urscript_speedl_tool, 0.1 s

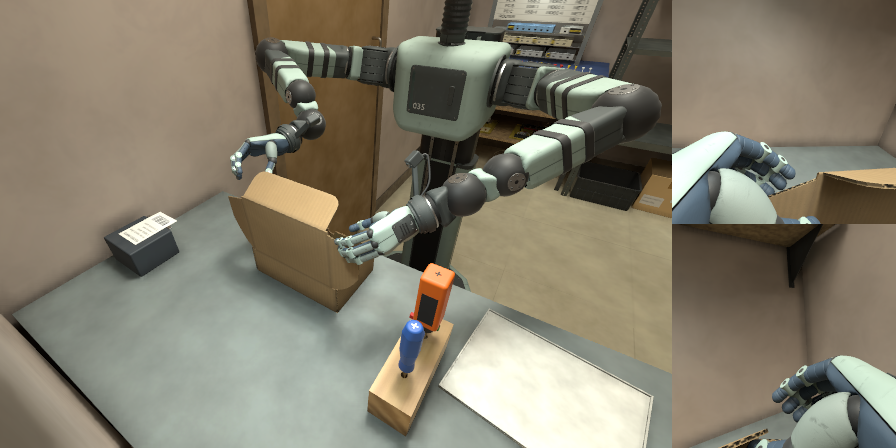R -179 335 611, -15 47 -87, -95 -32 -1, 36, tips 13 15 105, 18 63 105, 3 64 105, -10 64 102. L 15 372 453, -77 50 40, 48 3 88, 36, tips 12 -15 104, 17 -63 105, 3 -63 105, -11 -64 102. Base. Camera 1391, -1 61 79, 100 2 0

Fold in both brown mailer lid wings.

speedl(in_tool([-0.112, 0.084, -0.008, 0.25, 0.35, 0.47]), a=5) # right
rq_move(142) # right
set_thumb([0.000, 0.000, 0.000]) # right
set_index([0.000, 0.000, 0.000]) # right
set_middle([0.000, 0.000, 0.000]) # right
set_ring([0.000, 0.000, 0.000]) # right
speedl(in_tool([-0.087, 0.031, -0.067, 0.76, 0.49, -0.28]), a=5) # left
rq_move(141) # left
set_thumb([0.000, 0.000, 0.000]) # left
set_index([0.000, 0.000, 0.000]) # left
set_middle([0.000, 0.000, 0.000]) # left
set_ring([0.000, 0.000, 0.000]) # left
set_base([0.000, 0.000, 0.00])
